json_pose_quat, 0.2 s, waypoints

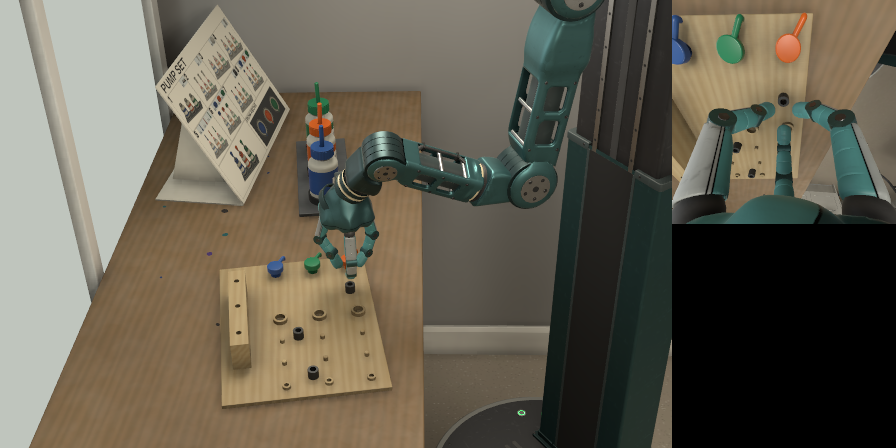R 404 -134 70, 0 0 -100, -57 82 0, 25, tips 0 -21 152, 18 10 152, -18 11 152. Base. Camera 1084 1072 1094, -40 -73 -56, -86 51 -5
{"arm": {"position": [0.404, -0.134, 0.070], "rotation": [0.001, 0.300, -0.954, -0.002], "gripper": 0.025, "thumb": [0.000, -0.021, 0.152], "index": [0.018, 0.010, 0.152], "middle": [-0.018, 0.011, 0.152]}, "base": [0.000, 0.000, 0.000]}

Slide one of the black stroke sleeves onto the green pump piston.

{"arm": {"position": [0.404, -0.135, 0.058], "gripper": 0.026, "index": [0.018, 0.011, 0.153]}}
